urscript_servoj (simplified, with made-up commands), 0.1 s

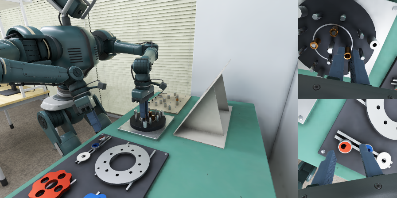R joints 91 59 -116 142 -136 75 48, 355 -202 61, 43 -1 -90, 63 -71 31, 42. L joints 83 7 -95 80 -95 83 73, 462 -31 58, 0 0 -100, 0 -100 0, 12. Torso joints 372. Base. Camera 780 -574 363, -44 82 -35, 89 46 -3
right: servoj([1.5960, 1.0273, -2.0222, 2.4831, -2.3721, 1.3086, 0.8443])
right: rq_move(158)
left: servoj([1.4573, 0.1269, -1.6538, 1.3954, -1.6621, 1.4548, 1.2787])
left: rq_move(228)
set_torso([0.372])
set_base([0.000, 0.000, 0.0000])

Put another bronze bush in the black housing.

left: servoj([1.4481, 0.1247, -1.6608, 1.3905, -1.6704, 1.4455, 1.2776])
left: rq_move(255)
